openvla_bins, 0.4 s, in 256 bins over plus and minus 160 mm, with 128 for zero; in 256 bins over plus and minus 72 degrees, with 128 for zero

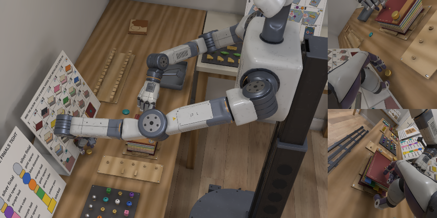R -55 25 1867, -10 85 52, -24 49 -84, 41, tips 15 8 117, 15 86 118, 6 43 74, -10 40 66, -21 39 60. L -298 151 1750, -13 73 67, -50 54 -68, 32, tips 15 -23 124, 23 -71 126, 6 -70 125, -10 -40 66, -21 -39 59. Base. Camera 1325, 6 -75 -66

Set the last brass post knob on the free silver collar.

128 128 128 128 128 128 109 128 128 128 128 128 128 128 128 128 128 128 128 128 128 128 132 135 141 128 128 128 85 128 128 128 128 128 128 128 128 128 128 128 128 128 128 128 128 128 128
